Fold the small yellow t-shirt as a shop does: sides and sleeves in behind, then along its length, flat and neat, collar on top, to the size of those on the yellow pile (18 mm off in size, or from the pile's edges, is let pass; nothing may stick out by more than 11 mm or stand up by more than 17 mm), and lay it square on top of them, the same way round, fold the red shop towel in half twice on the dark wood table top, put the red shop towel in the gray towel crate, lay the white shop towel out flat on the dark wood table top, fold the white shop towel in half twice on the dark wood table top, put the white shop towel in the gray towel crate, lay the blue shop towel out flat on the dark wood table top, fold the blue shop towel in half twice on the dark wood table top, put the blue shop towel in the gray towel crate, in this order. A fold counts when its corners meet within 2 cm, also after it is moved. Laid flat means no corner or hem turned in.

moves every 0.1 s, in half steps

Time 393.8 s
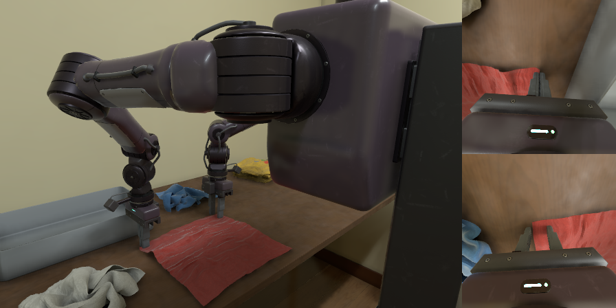C514 R488618491498600491571495430032e554513490 L441618441501600501428500570001e441506378

R502504500
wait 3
R502504498
hold
R502506498
hold
hold
R502504498
hold
hold
R502504498500500500495
hold
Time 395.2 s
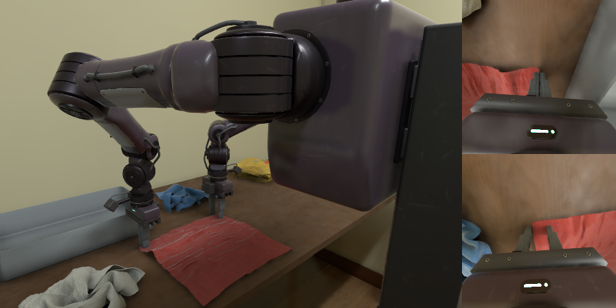C514 R488618491498600492571496430032e554513490 L441618441501600502428500570001e441506378

hold
hold
hold
hold
R502504498500500500494
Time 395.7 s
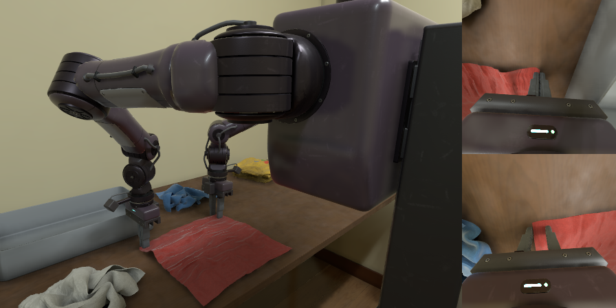C514 R488618491498600492571496430027e554513490 L441618441501600501428500570001e441506378

hold
R502504498500500500493
hold
hold
